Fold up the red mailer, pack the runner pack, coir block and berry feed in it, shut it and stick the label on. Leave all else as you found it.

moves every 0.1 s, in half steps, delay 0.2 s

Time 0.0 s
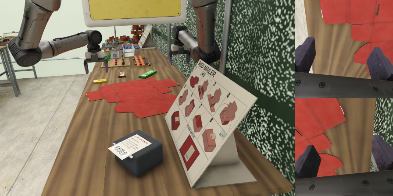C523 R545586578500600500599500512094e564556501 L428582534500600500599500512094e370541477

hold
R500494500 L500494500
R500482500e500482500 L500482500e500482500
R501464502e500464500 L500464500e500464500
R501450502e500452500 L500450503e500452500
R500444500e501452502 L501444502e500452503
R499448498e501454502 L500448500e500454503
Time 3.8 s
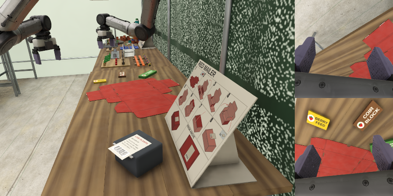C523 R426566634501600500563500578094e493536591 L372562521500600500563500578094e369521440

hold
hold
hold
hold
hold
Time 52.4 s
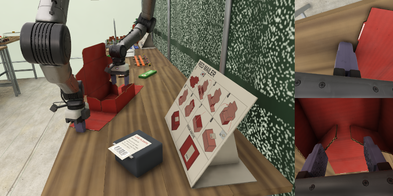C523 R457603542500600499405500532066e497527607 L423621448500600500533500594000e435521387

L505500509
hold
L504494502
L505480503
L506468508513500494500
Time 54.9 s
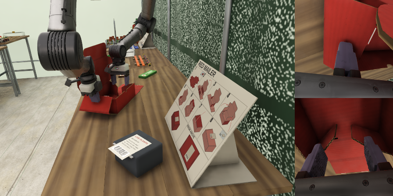C523 R457603542500600499405501532068e497527607 L435601481508596525532474591000e440527394

R508524514 L502504503504500499540
R509524518 L506512508528500491540
R510524520 L509516511549500482540
L509510518536500487540
L511500530509500498540
L519494546487500506540
R508524514 L519492546473500508534
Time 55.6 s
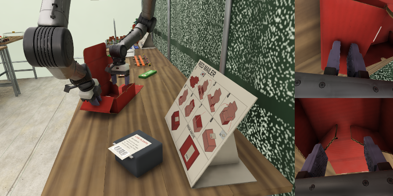C523 R457603543500600499405501532067e498526608 L435603482516588545529452583020e435524390

L520494548472500509500
L520500548473500508500
L517506545475498507500
L516512543478498507500
L513524533479500506500
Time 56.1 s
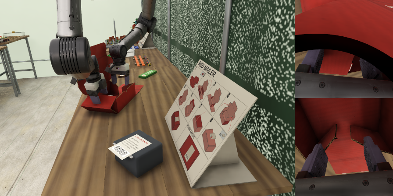C523 R457603543500600499405500532066e498526608 L439601491509596527532472590066e445533402

L510538523482500506500
L508550517484500505506
L506560511490500503500
R505500506500500500500 L505500506500500500510
L505496509506500498500
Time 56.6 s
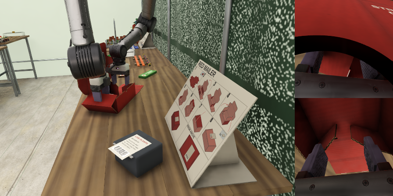C523 R457603543500600499405500532067e498526608 L439603494500600501532499595068e451540415

hold
L507490515509500495500
hold
R503502508 L505496509509500498493
hold
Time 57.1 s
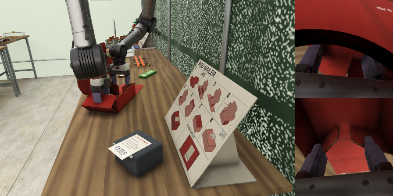C523 R457603543500600499405500532069e498526608 L439604494499600495533505594074e451541417

hold
hold
hold
hold
R500508500 L502494499525498490500
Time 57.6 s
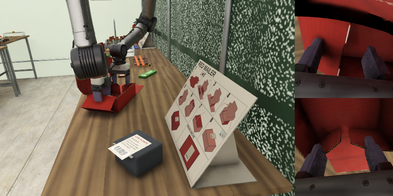C523 R458602544500600500405500532069e498526609 L440603495499600499533501595069e451540416

R500512500 L502486499550498483500
L501482494562498479500
L499480493564500478500
L498478491562500479500e433448421
L495478491558500483500
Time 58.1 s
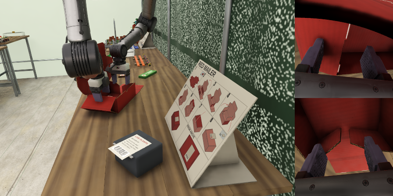C523 R458602544500600500405500532068e498526608 L440601495509596526531472591068e448535405

L498486494537500489500
hold
hold
hold
R501514502 L498506497502500499460
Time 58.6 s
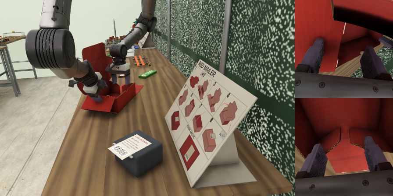C523 R458602544500600500405500532068e498526608 L440597493520578560525437574068e435525391

R501518502 L495510491502500499460
L494512487502500499460
L496512488503500500500
L496514488503500500500
L496512488502500499460
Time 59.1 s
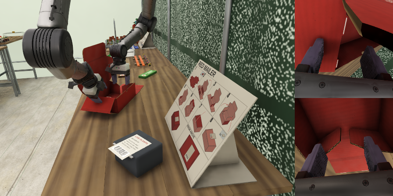C523 R458603544500600499405500532067e498526608 L439598491520577560524436573067e433525391

L496510488503500498463
L495510491
L498508494
hold
hold
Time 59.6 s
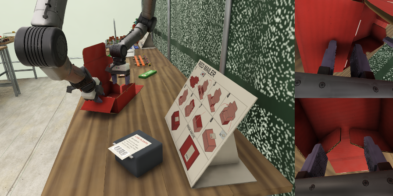C523 R458603544500600500405500532067e498526608 L438601488521576562524434572023e429524390

hold
hold
hold
L500498500
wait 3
L497508492488500504540
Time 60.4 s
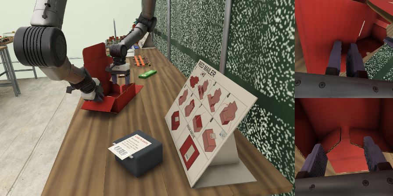C523 R458603544500600500405500532067e498526608 L438601488521575562524434572013e429524390

L495514484476500509540
L494516479470500511540
L493516478470500511540
L493514478478500507540
L493510478488500504540
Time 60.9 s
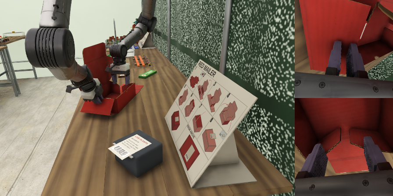C523 R458603544500600500405500532067e498526608 L437603486517584552527445579013e435525391

L494510479494500502540
L492510481496500501540
L494508482496500501532
L494508482
L497506487
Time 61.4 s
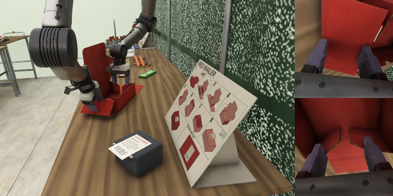C523 R458603544500600500405500532067e498526608 L435606480514590541529456585061e437525391

hold
hold
hold
R501520502 L502508503516500495500
R501522502 L505516506533500490500
L503518508544500485500
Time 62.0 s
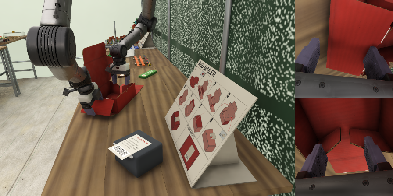C523 R458603544500600500405500532067e498526608 L434607478514590541529457586080e436524389

L502516506543500484500
L496510501528500491500
hold
L502500499
hold
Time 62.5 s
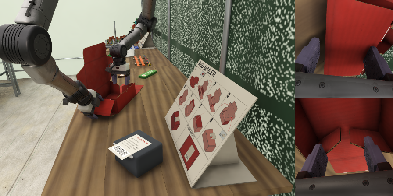C523 R458603544500600500405500532067e498526608 L435611480522572565523431569080e417522390

L500500497498500501484
hold
L500500500500500500500
L500500500
hold
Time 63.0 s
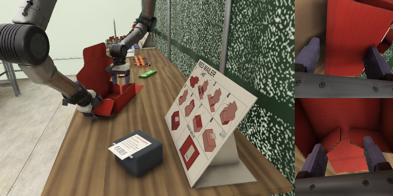C523 R458603544500600500405500532067e498526608 L435611480522571567523430568080e417521390

hold
L500500500
L502496503
L503492508498500501500
L504486512496500501500
L506484513491500502500
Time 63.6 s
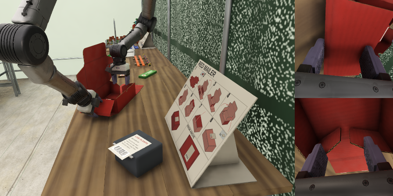C523 R458603544500600500405500532067e498526608 L435610480522571567522430567064e416521390

L506480513488500504500
L506480518485500504500e570512501
L508480519479500506500e574516510
L509482524476500509500
L511484530472500509500
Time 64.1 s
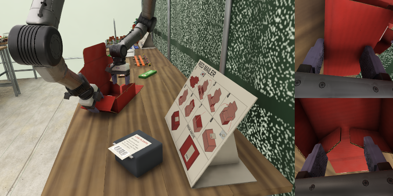C523 R458603544500600499405500532067e498526608 L436607483521576562524435572064e428523389

L512486534467500510500
L513490539464500513500
L514494540464498513500
L514498540469498512500
L511500537472500509500
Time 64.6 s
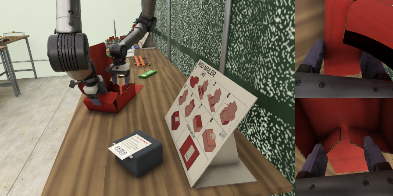C523 R457603543500600500405500532066e498526608 L439602491513591538529460587064e446530398

L507500525
L504500515494500502500
hold
L501500502
hold
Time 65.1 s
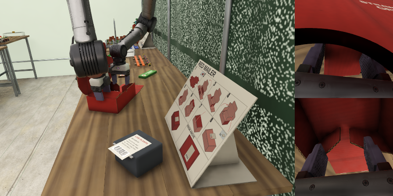C523 R457603543500600499405500532066e498526608 L441602498507598520531479593064e453537411

R505522506
R505522509
L502506503496500501500
L502514503490500503500
L502522503484500505500
L501532502481500508500
R505522509 L500534497481500508500
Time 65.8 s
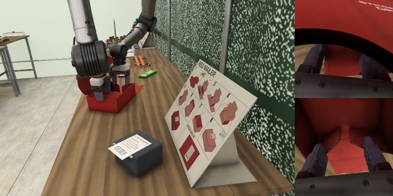C523 R457603543500600499405500532067e498526608 L441603498505599515531484594064e454538412

L498536491484500505500
L499540488487500503500
L497540490
L499528493496500501500
hold
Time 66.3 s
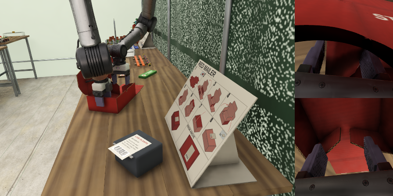C523 R458603543500600499405501532067e498526608 L440612496500600501532499595064e455540419

L502502499
hold
L500500497498500501460
L498500491491500502460
L495502484482500506460
L493502478478500507500
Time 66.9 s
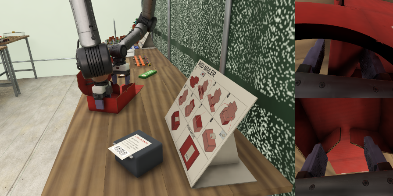C523 R458603543500600498405501532067e498526608 L440614495499600499532501595064e455541420

L493502478478500507460
L495500484485500504460
L496500488492498503460
hold
hold
